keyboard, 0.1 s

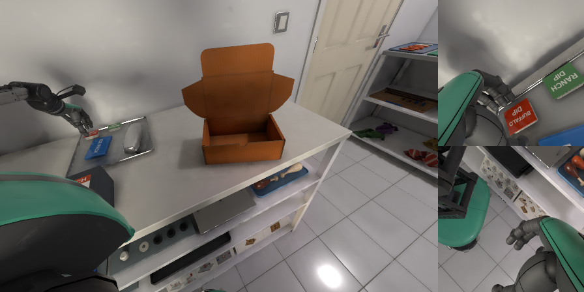R 396 379 -1, 7 88 -47, -67 39 64, 60, tips 15 9 124, 24 85 125, 6 85 125, -9 41 66, -22 39 59. L -567 328 535, 1 100 -1, 42 -1 -91, 52, tips 15 -13 124, 21 -81 125, 4 -81 125, -12 -81 122, -27 -83 109. Base. Head 32 33. Camera 1275, -5 65 76, 100 8 0

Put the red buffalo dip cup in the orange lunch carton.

L> f8
